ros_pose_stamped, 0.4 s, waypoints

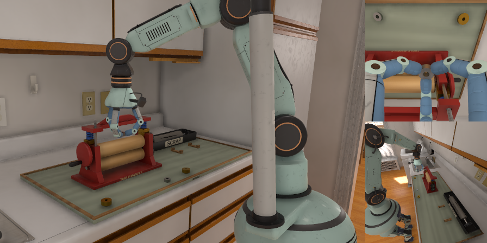R 356 283 180, -1 0 -100, 49 87 -1, 17, tips 0 -16 132, 15 8 132, -14 8 132. Base. Camera -379 868 426, 63 -75 -21, -76 -65 4
pose: {position: {x: 0.3562, y: 0.2834, z: 0.1797}, orientation: {x: -0.255, y: -0.967, z: 0.003, w: 0.003}}
gripper: {position: 0.0166}
thumb: {thumb_x: 0.0000, thumb_y: -0.0162, thumb_z: 0.1318}
index: {index_x: 0.0145, index_y: 0.0079, index_z: 0.1317}
middle: {middle_x: -0.0141, middle_y: 0.0080, middle_z: 0.1316}
base: {forward: 0.0000, left: 0.0000, turn_left: 0.000}

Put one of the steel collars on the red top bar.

pose: {position: {x: 0.4131, y: 0.3137, z: 0.2348}, orientation: {x: -0.254, y: -0.967, z: 0.002, w: 0.003}}
gripper: {position: 0.0017}
thumb: {thumb_x: 0.0000, thumb_y: -0.0133, thumb_z: 0.1295}
index: {index_x: 0.0082, index_y: 0.0047, index_z: 0.1277}
middle: {middle_x: -0.0084, middle_y: 0.0050, middle_z: 0.1285}
